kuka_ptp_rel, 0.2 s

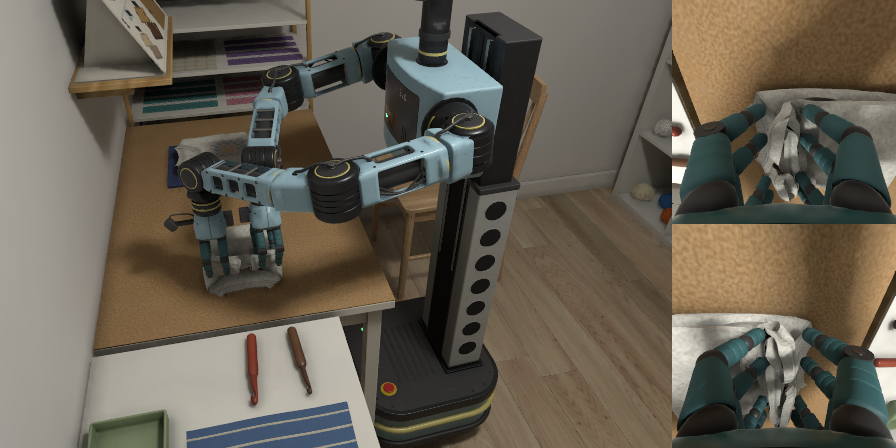R joints 80 1 -92 76 -98 75 162, 455 112 827, 3 18 -98, -5 98 18, 38, tips 18 -27 131, 19 27 131, -19 27 131, -19 -26 131. L joints 85 15 -95 62 -96 87 -45, 567 109 826, -1 13 -99, -4 -99 -13, 37, tips 18 27 131, 19 -27 131, -19 -27 131, -19 27 132. Torso joints 631. Base. Camera 559 1079 1640, -21 -77 -60, -97 26 0

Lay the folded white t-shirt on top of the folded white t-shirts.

R: PTP_REL {A1 0.00, A2 -0.66, A3 0.03, A4 -0.72, A5 0.03, A6 0.03, A7 -0.07}
R: GRIP(45.5)
R: SET_thumb({thumb_x 0.0, thumb_y -2.1, thumb_z 0.2})
R: SET_index({index_x 0.0, index_y 2.5, index_z 0.0})
R: SET_middle({middle_x 0.0, middle_y 2.5, middle_z -0.1})
R: SET_ring({ring_x 0.0, ring_y -2.2, ring_z 0.1})
L: PTP_REL {A1 0.04, A2 0.51, A3 0.00, A4 0.39, A5 -0.01, A6 -0.02, A7 -0.13}
L: GRIP(45.4)
L: SET_thumb({thumb_x 0.0, thumb_y 2.2, thumb_z 0.1})
L: SET_index({index_x 0.0, index_y -2.7, index_z 0.0})
L: SET_middle({middle_x 0.0, middle_y -2.6, middle_z 0.1})
L: SET_ring({ring_x 0.0, ring_y 2.8, ring_z 0.0})
